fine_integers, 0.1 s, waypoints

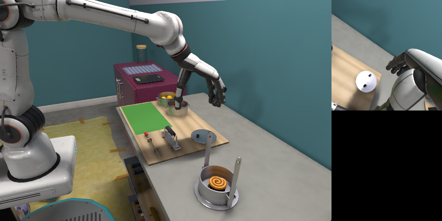R 663 -87 199, -1 0 -100, 100 5 -1, 121, tips 21 -5 176, 30 138 178, 6 138 178, -18 139 172, -39 138 150. Base. Camera 348 -704 508, 27 85 -45, 95 -30 0
66296,-8697,19941,-21650,-22694,152,12141,2076,-472,17644,2993,13780,17811,555,13816,17787,-1771,13852,17248,-3907,13814,15025,0,0,0

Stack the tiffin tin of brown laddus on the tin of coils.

66989,-3813,18798,-23136,-21273,85,12104,2081,-464,17646,2992,13778,17813,558,13859,17785,-1767,13791,17244,-3895,13852,15092,0,2,1
